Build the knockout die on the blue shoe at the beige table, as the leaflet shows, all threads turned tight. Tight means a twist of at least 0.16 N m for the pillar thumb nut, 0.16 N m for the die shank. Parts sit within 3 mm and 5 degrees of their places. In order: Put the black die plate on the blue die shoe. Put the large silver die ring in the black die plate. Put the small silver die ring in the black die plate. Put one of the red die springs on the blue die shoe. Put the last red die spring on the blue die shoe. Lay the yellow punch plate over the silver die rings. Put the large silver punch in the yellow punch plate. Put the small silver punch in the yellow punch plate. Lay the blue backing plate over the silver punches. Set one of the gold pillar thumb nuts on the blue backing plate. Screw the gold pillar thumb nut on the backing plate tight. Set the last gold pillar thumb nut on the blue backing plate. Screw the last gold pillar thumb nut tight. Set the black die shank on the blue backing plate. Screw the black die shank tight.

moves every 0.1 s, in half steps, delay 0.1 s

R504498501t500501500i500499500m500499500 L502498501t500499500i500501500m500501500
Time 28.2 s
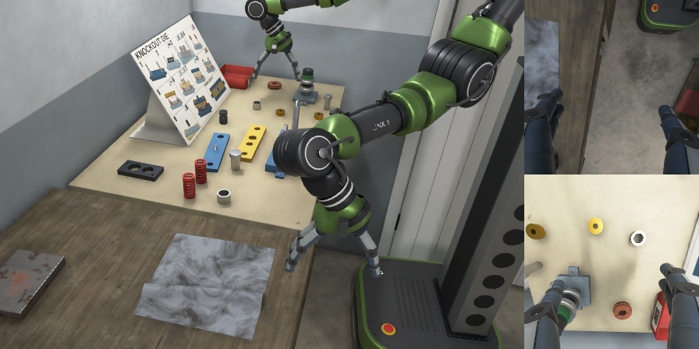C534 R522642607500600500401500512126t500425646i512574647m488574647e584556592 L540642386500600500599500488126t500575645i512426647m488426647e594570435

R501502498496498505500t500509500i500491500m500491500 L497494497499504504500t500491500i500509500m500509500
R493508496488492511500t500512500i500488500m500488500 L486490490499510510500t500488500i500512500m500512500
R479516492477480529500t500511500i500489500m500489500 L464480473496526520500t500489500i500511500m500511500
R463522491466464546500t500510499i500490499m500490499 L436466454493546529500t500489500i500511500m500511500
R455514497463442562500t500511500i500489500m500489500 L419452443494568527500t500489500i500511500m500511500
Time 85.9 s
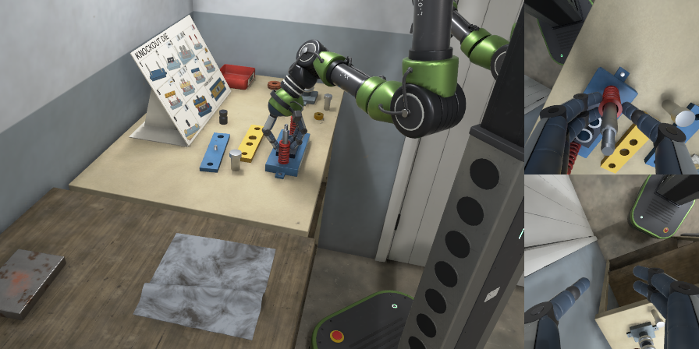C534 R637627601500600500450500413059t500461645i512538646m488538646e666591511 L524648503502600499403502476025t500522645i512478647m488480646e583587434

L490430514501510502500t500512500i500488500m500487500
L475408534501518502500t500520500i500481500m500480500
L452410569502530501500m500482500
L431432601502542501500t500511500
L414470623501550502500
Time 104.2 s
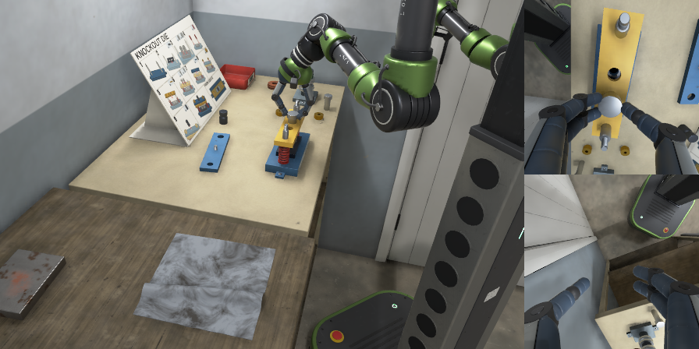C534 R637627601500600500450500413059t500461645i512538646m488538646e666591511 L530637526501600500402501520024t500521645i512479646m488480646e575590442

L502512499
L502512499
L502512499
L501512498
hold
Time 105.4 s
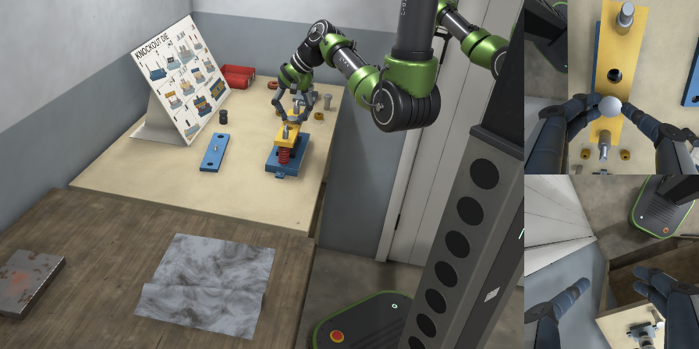C534 R637627601500600500450500413059t500461645i512538646m488538646e666591511 L530640526501600500402501520025t500521645i512478646m488479646e575589442

L505472506501504498500t500504500i500496500m500496500
L520468537500510500500t500509500i500491500m500491500
L538476576500514500500i500493500
L557490611499520502500
L567502634500522500500
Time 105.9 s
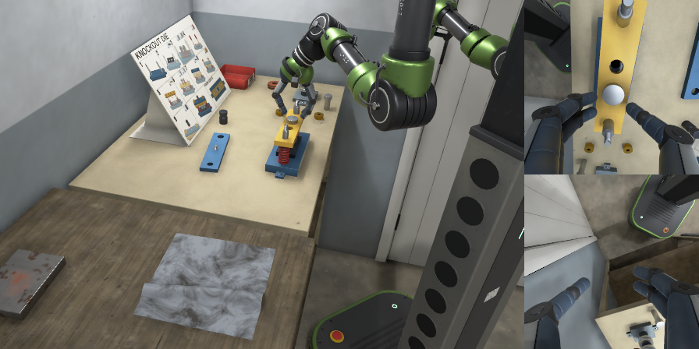C534 R637627601500600500450500413059t500461645i512538646m488538646e666591511 L532637531501600500403501523042t500530645i512471646m488471646e574590445

L574508645502524501500
L576510647502526501500
L576510647502526501500
L576510647502526501500
L576510647502526499500
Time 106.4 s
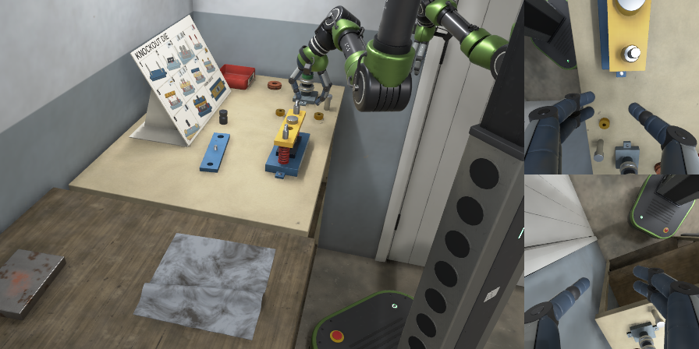C534 R637627601500600500450500413059t500461645i512538646m488538646e666591511 L546638558500600499408500538046t500532645i512469646m488469646e569590466

L576512647501526498500
L576512647502526499500
L573514642502524501500
L563518625502522501500t500501501
L552524599502518501500
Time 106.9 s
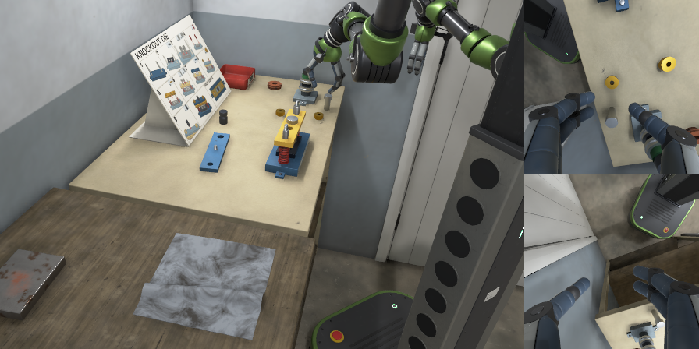C534 R637627601500600500450500413059t500461645i512538646m488538646e666591511 L560641587500600499416501554046t500532645i512469646m488469646e572584492

L532528562
L516528530
L504522507
L500512500
hold
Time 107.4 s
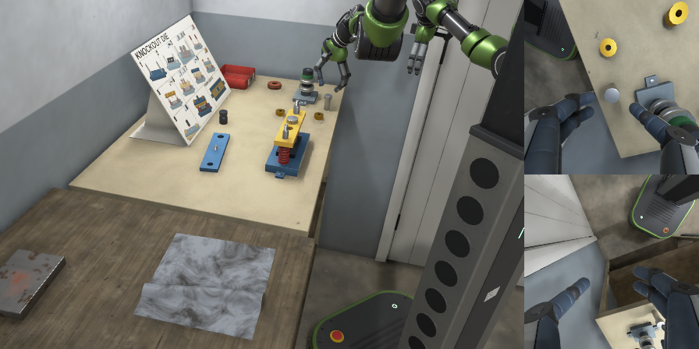C534 R637627601499600500450500413059t500461645i512538646m488538646e666591510 L567646601500600500420500560047t500533646i512469646m488469646e574577505

hold
hold
hold
hold
L499498496
L497498495
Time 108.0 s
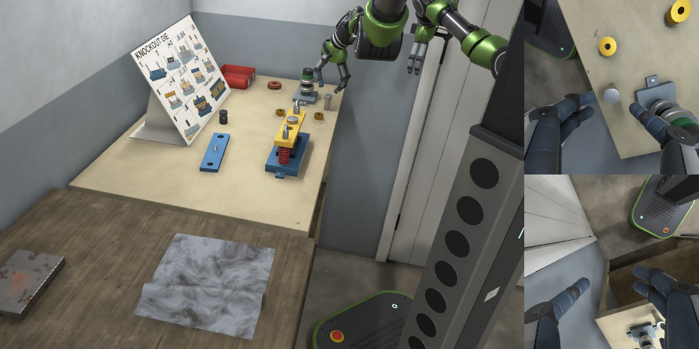C534 R637627601499600500450500413059t500461645i512538646m488538646e666591510 L567647601500600500420500560047t500533646i512469646m488469646e574577505

hold
hold
hold
L499506498t500496500i500503501m500503501
L499514498t500496499i500502500m500502500
L497528497i500503500m500502500
